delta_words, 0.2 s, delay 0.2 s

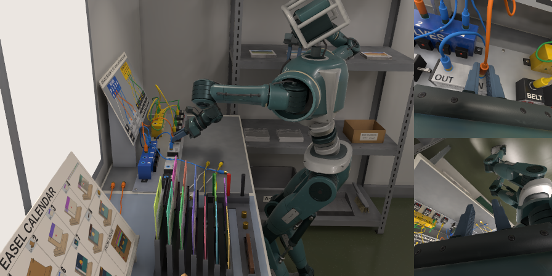R 414 456 1920, -15 96 -24, 89 3 -45, 32. L -133 739 1635, -84 54 -3, -2 2 100, 14. Base. Camera 807, 1 41 91, 100 -2 0

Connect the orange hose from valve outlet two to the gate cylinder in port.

R right 0 L right 2 down 13 tipright 1 close 7 B500500500
